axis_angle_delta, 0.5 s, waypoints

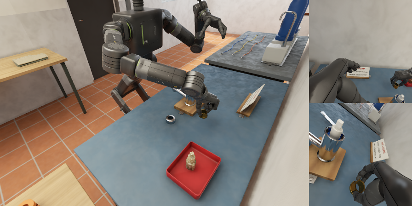R 569 -217 76, 1 0 -100, 27 96 0, 27, tips 15 27 124, 24 69 125, 6 69 125, -10 40 62, -21 40 56. L 422 126 321, 21 -71 -67, -98 -18 -11, 96, tips 15 12 123, 21 -106 124, 4 -106 125, -13 -107 122, -28 -104 102. Base. Camera 762 -755 546, -54 59 -60, 77 64 -7

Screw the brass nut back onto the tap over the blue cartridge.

right position: -2.5 1.9 4.8; rotation: 0.00 0.00 1.00 17.9; gripper: 1.2; thumb: 0.2 2.0 -0.6; index: -0.1 -1.1 -0.3; middle: 0.0 -1.1 -0.4; ring: 0.0 0.1 -0.5; little: 0.0 0.1 -0.3
left position: 0.0 0.0 0.0; rotation: -0.71 -0.64 0.30 0.2
base: 0.0 0.0 0.0
